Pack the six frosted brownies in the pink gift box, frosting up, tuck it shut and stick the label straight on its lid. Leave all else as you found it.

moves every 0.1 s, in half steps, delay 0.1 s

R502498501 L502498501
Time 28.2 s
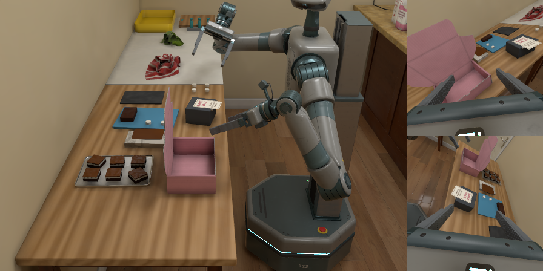C530 R504666701465564431408463514128e527681809 L515680575422550537550515585128e611718539

R501492503 L502492501
R501478503e500482500 L502478501e498480499
R503460503e500464500 L503458503e498460499
R504442502e500446500 L503440503e499442497
R504434502e498438499 L503432503e497436497
R504436502e498438499 L502434501e497436497
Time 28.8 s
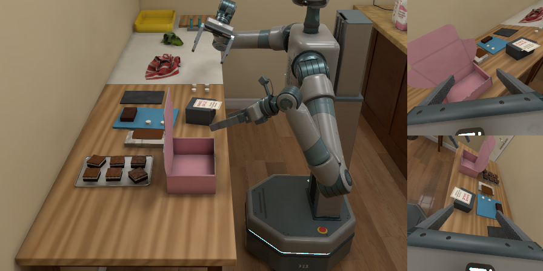C530 R504661701465564431408464514128e527676809 L515675575422550537550515585128e611713539

R502446501e502448501 L502444501e501446503
R502464501e504466502 L502462501e505462504
hold
hold
hold
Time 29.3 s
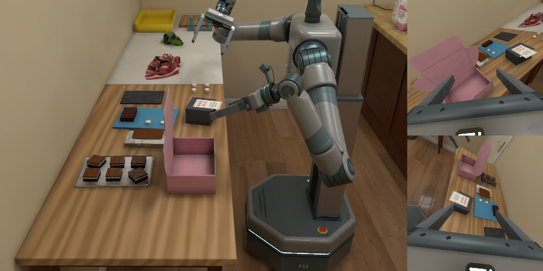C530 R504651701465564431408464513128e527667809 L515665574422551537550515585128e611703539

hold
B500500501
B501501507
R503498503 B503502518
B506503530
B508504541
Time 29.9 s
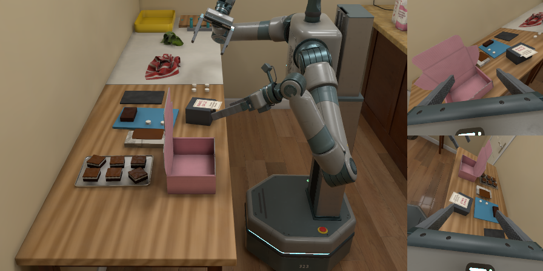C530 R504651699466564431408463512128e524667806 L517665572421550535548516586128e614703539

B509506551
B511507561
L504498502 B512508569
B513509575
B513510579
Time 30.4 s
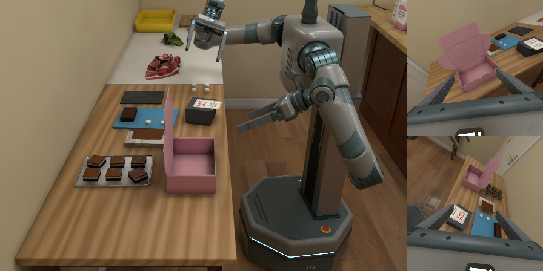C530 R498651672480564425407464494128e498667782 L535665550416551519531515594128e637703536

B514510582
B515510583
B515509582
R501498503 B514509580
B513509576
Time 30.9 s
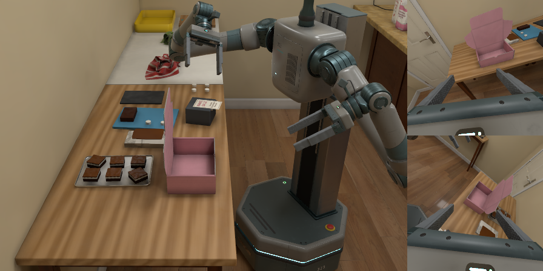C530 R501651631502564423413464467128e469667736 L571665525414550494503515599128e673703541

B512508570
B511507562
B509506554
B508505544
B506504533
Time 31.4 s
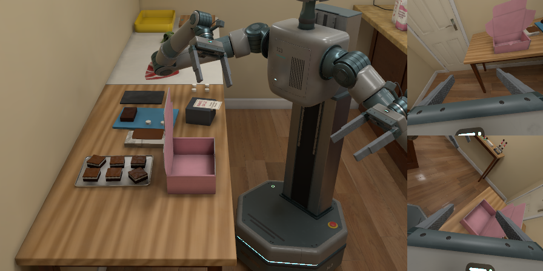C530 R512651599521564426423464447128e455666693 L605665513418550474479515597128e700703552

B504502522
hold
hold
hold
hold
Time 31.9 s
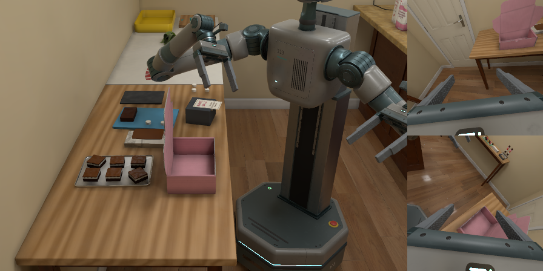C530 R516651590526564427427464442128e454666681 L616665511420550468472515595128e707703557

hold
R477500514501506498495
R449502529502512496486
R414506547503520493500
R390508557504524491491
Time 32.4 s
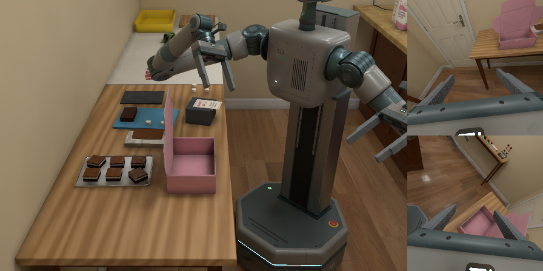C530 R513652591524564427425464444114e453667684 L616665511420550468472515595128e707703557

R376512555505526489500
R368512548506524490493
R364514537511520489500
R360516525513518490492
R360520514516514492500
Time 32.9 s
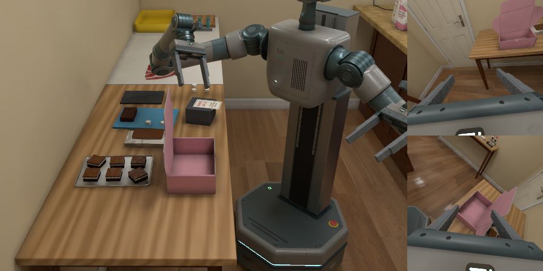C530 R489654601517565426415472455098e453669706 L615665511420550468472515595128e707703557

R361524502516514492493
R366532489519514490500
R372544476517520490492
R385560460515526489500
R399574446513532488494
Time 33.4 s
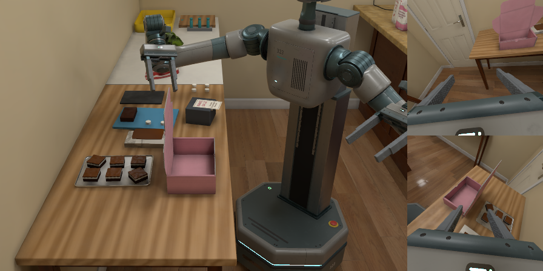C530 R462659601516572433409484461075e453668709 L615665511420550468472515595128e707703557

R418588432511536489500
R432596423507540488494
R446604420505542489500
R454606421503542488497
R464608429501536492500
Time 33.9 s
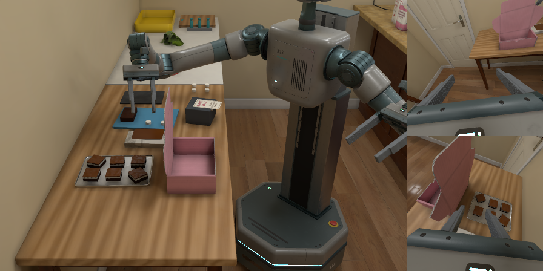C530 R445677588507576436402495483063e454673700 L615665511420551468472515595128e707703557

R471606439500528494500
R483596456502518496500
R493578474e519546484
R498550488
hold
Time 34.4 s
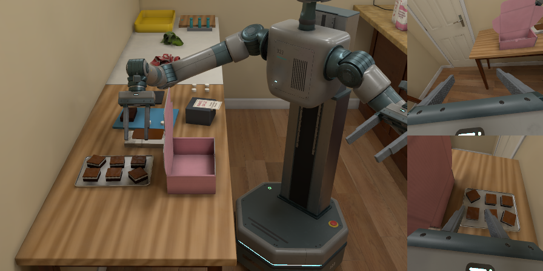C530 R439697576500577436400500501060e457683694 L615665511420551468472515595128e707703557

hold
hold
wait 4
R503496503
hold
hold
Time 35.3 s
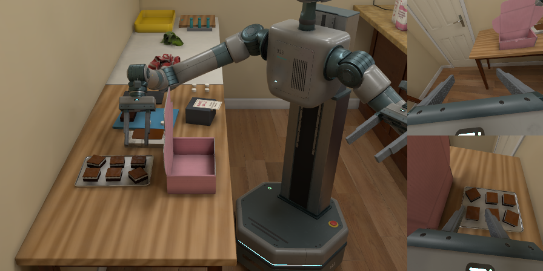C530 R439700576499577436400500502060e458685693 L615665511420551468472515595128e707703557

hold
hold
R502520496
R505542489497500501500
R506566485
R506574485497500501497
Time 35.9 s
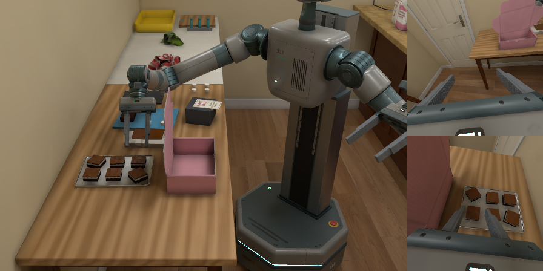C530 R439702575499577436400500502060e459686693 L615665511420550468472515595128e707703557

R503568488
R503556493500500500497
R502536496
R500520500500500500497
hold
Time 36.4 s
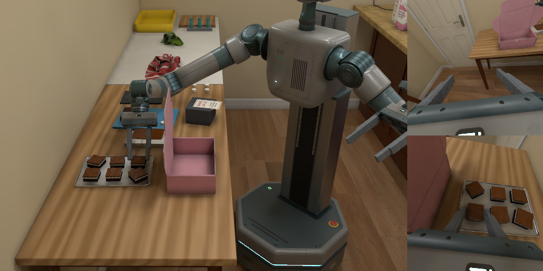C530 R440715572499576436400500501054e462692693 L615665511420551468472515595128e707703557

R501502503500500500497
hold
hold
R501470503500500500497
R500440504
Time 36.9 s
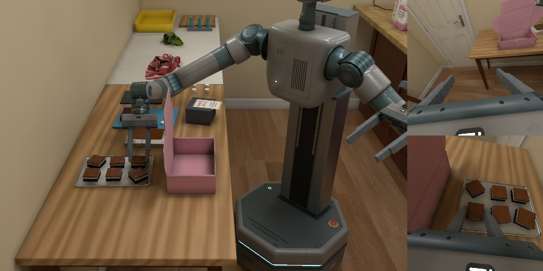C530 R440716572499577436400500501049e462693693 L615665511420551468472515595128e707703557

R501402513500506500500
R504380528500512500500
R508372549500522500497
R512372567500530500496
R513380585500536500508
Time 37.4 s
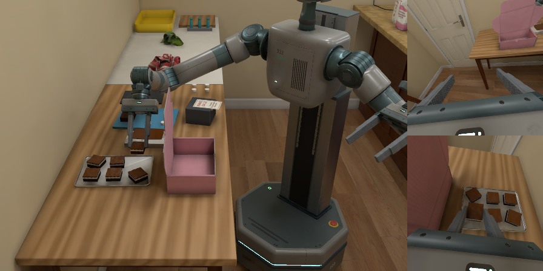C530 R440700576496577436400500507046e458685694 L615665511420551468472515595128e707703557

R516388593500542500500
R522394595500546500508
R528398591501548498500e485458522
R541406579501550498500e484452496
R553412567501550498500e479428487
